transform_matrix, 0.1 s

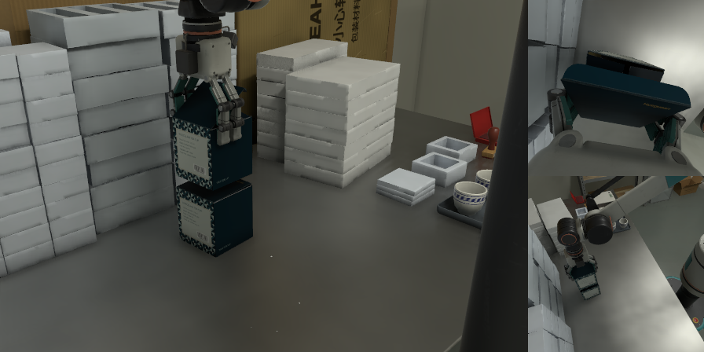R 607 476 974, 0 0 -100, -64 -77 0, 98. Camera -276 340 1277, 91 4 -40, 4 -100 0
matrix: 0.771 -0.637 0.003 0.607 -0.637 -0.771 0.002 0.476 0.001 -0.003 -1.000 0.974; gripper: 0.098

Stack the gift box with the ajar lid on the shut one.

matrix: 0.771 -0.637 0.002 0.607 -0.637 -0.771 0.002 0.477 0.000 -0.003 -1.000 0.969; gripper: 0.094
